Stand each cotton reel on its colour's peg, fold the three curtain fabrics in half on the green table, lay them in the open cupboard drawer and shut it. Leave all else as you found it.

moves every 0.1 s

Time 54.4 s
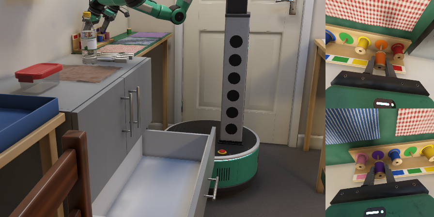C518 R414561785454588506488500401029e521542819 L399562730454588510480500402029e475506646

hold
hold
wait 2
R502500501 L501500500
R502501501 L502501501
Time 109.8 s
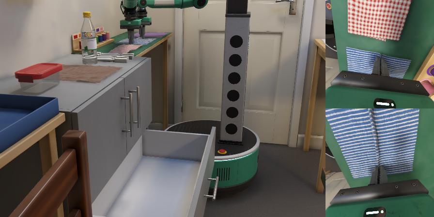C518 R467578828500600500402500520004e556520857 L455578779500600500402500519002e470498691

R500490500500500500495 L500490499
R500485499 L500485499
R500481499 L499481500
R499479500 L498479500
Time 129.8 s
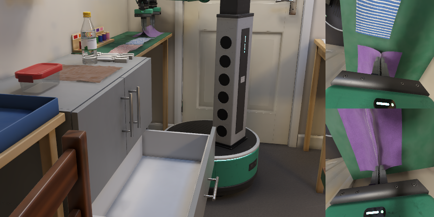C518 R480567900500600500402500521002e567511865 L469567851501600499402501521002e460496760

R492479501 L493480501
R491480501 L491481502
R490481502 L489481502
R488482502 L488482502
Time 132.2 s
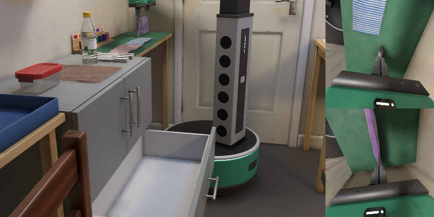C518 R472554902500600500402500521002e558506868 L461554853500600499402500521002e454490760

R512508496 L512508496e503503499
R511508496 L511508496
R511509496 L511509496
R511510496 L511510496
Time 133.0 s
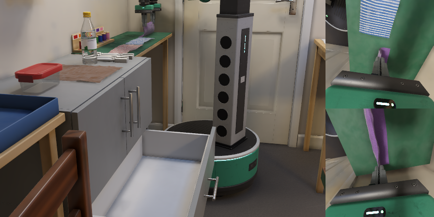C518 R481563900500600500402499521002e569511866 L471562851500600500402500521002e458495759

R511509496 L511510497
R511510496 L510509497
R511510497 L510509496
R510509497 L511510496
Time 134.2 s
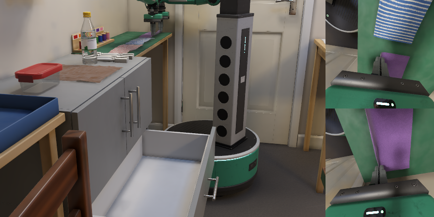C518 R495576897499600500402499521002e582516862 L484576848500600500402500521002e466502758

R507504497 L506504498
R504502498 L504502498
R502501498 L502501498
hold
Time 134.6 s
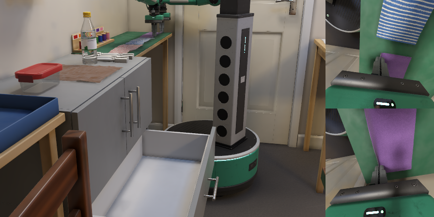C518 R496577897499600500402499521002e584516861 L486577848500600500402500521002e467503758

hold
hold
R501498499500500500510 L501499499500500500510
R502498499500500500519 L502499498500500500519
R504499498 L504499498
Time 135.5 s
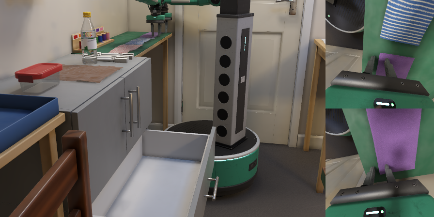C518 R499577896499600500402499521030e586517861 L488577847500600500402500521030e468503758

L504499499
L502499499
R501499499
hold
hold
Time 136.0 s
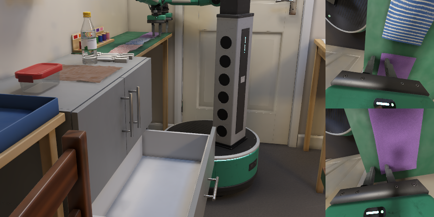C518 R500577896499600500402499521030e587517861 L489577847500600500402500521030e469504758

R500496499 L500497498
R500494499500500500503 L500494498500500500503
R500491499 L500491499
R500489499 L500490499
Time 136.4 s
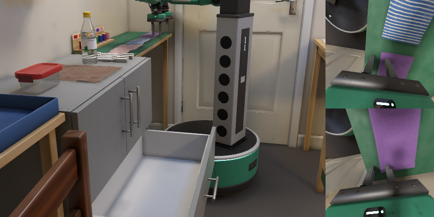C518 R500575896500600500402500521033e587517861 L489574847500600500402500521033e468503758

R500487499 L500487499e493495501
R500485498500500499503 L500485499501500500503
R500486498 L500486499
R500488498 L500488499
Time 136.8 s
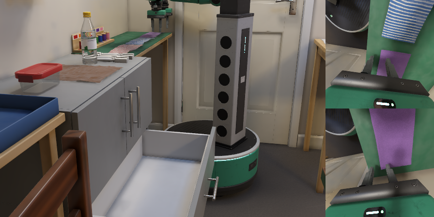C518 R500569896500600500402500521036e587517862 L489569847500600501402499521036e465502757

R500491499 L500491499
R500493499 L500494499
R500495499 L500497498
hold
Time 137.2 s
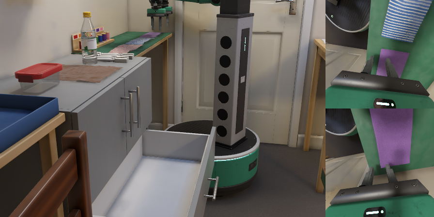C518 R500567896500600500402500521036e587516863 L489567847500600501402499521036e465501757

hold
hold
R500504498 L500503499
R500508498 L499508499499500499500
R499510498 L499510498
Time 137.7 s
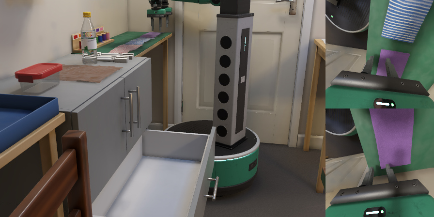C518 R500569896500600500402500521036e587517862 L489569847500600500402500521036e465502758

R499509499 L499509498
R499509499e498499502 L498510498
R500509498 L498510499
R500509499 L499509499
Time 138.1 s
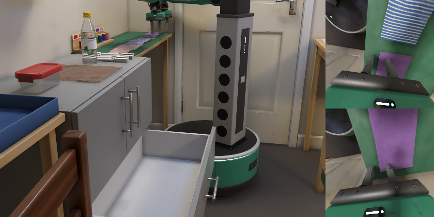C518 R499574896500600500402500521036e587517862 L488574847501600499402501521036e466503758

R499508498 L499508499
R499504499 L499505499
R500501499
hold
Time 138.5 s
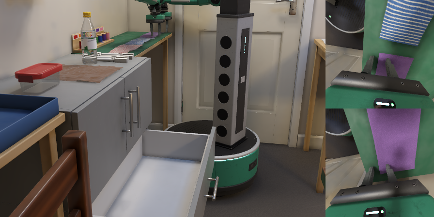C518 R499576896500600500402500521036e586517862 L488576847501600500402501521036e467503758

hold
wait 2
R500500499 L500500498
R500501499 L500501498
R500501498 L500502499
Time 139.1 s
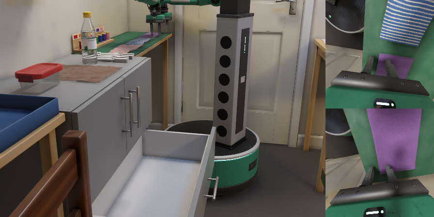C518 R499577896500600500402500521036e586517861 L488577847501600500402501521036e467503758

R500501498 L500502499
R501502499 L501501499
L501501499
R501501499 L500502499
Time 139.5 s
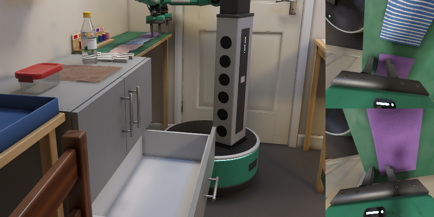C518 R499578896500600500402500521036e586517861 L488578847501600500402501521036e468503758

R500502499501500500497 L500502498500500500497
R499502499 L499502498
R499502499500500500494 L498502499500500500496
R499502499 L498502499
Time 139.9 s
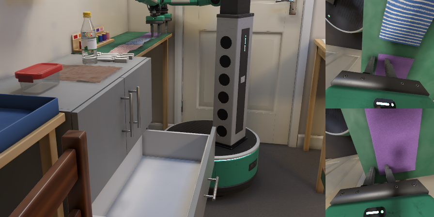C518 R499578896500600500402500521030e586517861 L488578847500600500402500521030e468503758

R499502499500500500496 L498502499500500500496
R498502499
R498501499500500500497 L498502499500500499497
L497502499
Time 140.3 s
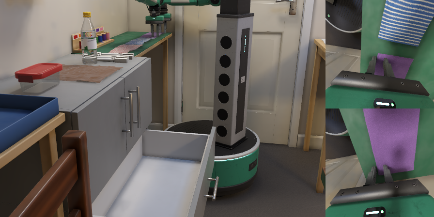C518 R498578896499600501402499521022e585517861 L487578847501600500402501521022e468503758

R498502499500500499497 L498502499500500500497
L497501499
R498501499500500500497 L497501499499500500497
L497502499
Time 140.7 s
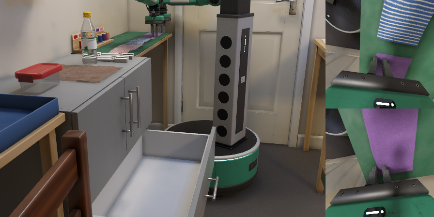C518 R497578896500600500402500521016e584517861 L486578848500600499402500521016e468503758

R498502499500500500496 L498502499500500500497
R497502499 L497502499
R497501499500500500494 L497501499500500500494
R496501500500500500494 L495501499500500500494
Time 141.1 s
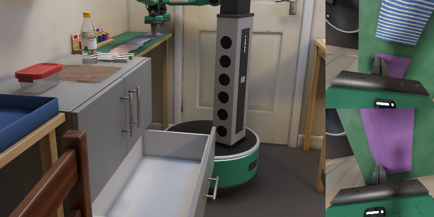C518 R496578896500600500402500521000e583517861 L485578848500600500402500522002e467503758

R496501500 L495502500500500500495
hold
L497501499
hold
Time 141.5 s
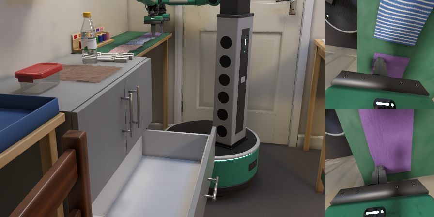C518 R496578896500600500402500522000e582516862 L484578848500600500402500522000e467503758

hold
L499502499
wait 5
R499499499 L499500499
R499497499 L498497499
R499493499 L498493499
R500490499500500500520 L500490499500500500521
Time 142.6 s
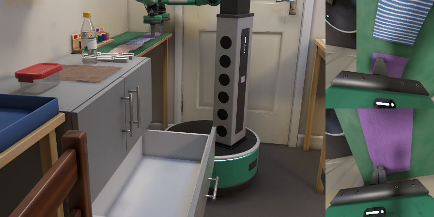C518 R495577897500600500402500521000e582516862 L484577848500600500402500521000e466502758

R500490499 L500490499
R499491499500500500525 L499491499500499500537
R497493499 L498493499
R497495499500500500510 L498495499500500500510
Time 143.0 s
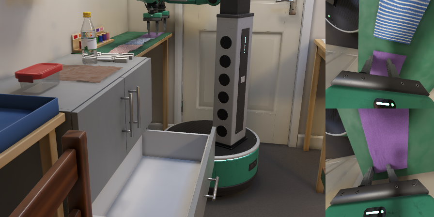C518 R494574897500600500402500521040e582516862 L483573848500600500402500521041e465502758

R498496499 L499497499
L499498499
R500498499 L500498499
hold
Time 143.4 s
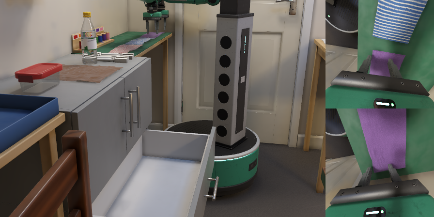C518 R494573897500600500402500521050e581516862 L483573848500600499402500521051e465501758

hold
hold
R501501499 L500502498
R501503498 L501504498501500500500
R501505498 L501506499
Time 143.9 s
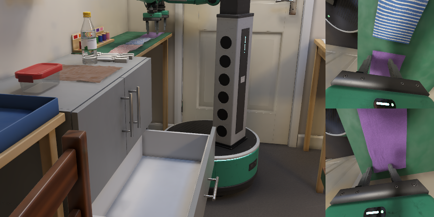C518 R494574897500600500402500521050e581516862 L483574848500600500402500521051e465502758

R501505499 L501505499
R501505499501499500500 L501505499
R501504499 L501505499
R501502499
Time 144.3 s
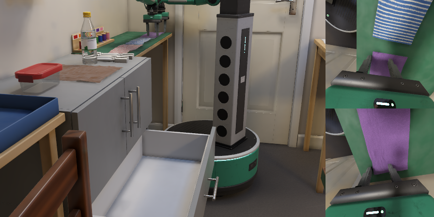C518 R494576897500600501402500521050e581516862 L483576848500600500402500521051e466502758

R501500499
hold
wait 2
R500500499 L500500499
R500502499 L500502499
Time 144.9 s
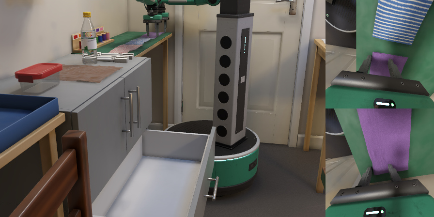C518 R494577897500600501402500521050e581516862 L483577848500600500402500521051e466502758

R500502498 L501503499
R500502499 L501502498
R500502499 L500502498
R500502499 L500502499
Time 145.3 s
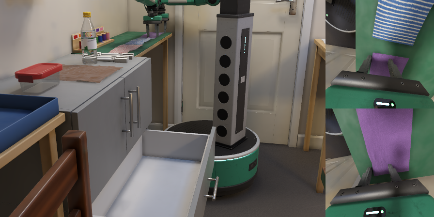C518 R494578897500600501402500521050e581516861 L483578848500600500402500521051e467503758

R501502499 L500503499
R500503499500500500496 L500503499500500500495
L499502499
R499502499499500499496 L499502499500500499495
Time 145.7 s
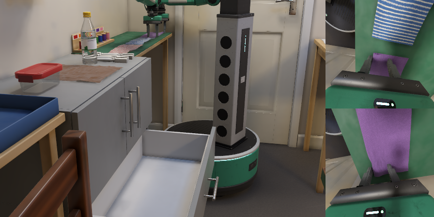C518 R494578897499600501402499521042e581516861 L483578848499600500402499521041e467503758

L498502499
R499503499500500499496 L498503499500500499496
R498503499 L497502500
R498502499500500500495 L497502500500500500495
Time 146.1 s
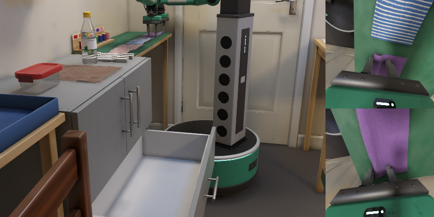C518 R493578897499600501402499521032e580516862 L482578848500600501402500521032e467502758

R497502500
R498502500500500499497 L497502499500500500497
R497502500 L496502499
R497501500500500500495 L497502499500500499495
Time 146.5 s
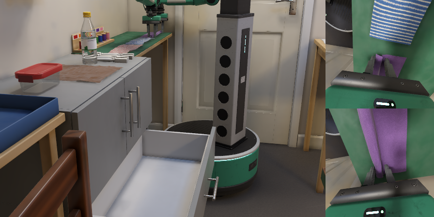C518 R492578897500600500402500520024e579516862 L481578849500600501402499521025e467502758

R497501500 L496502500
R497502500500501500496 L496503499500500500496
R497502500 L496502499
R497501499500500499497 L497502499499500500496
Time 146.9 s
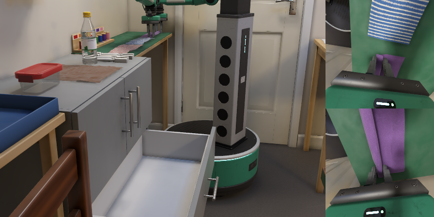C518 R491578897500600500402500521017e578516862 L480578849500600501402500521017e466502758

R497502500 L496502499
R497502500501500500494 L496503499500500500494
R497502500 L496503499
R497501500500500500494 L496502498500500500494
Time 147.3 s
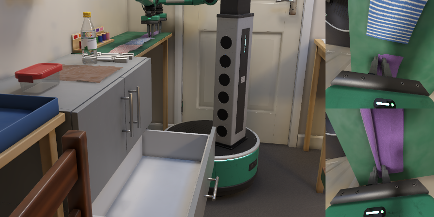C518 R490578897500600501402500521010e576515862 L480578849500600501402500521006e466502759

R496501500500500500494 L494503499500500500494
R494502501500500500495 L493503500
R495502501500500501495
R497502500500500501495 L496503498499500501500
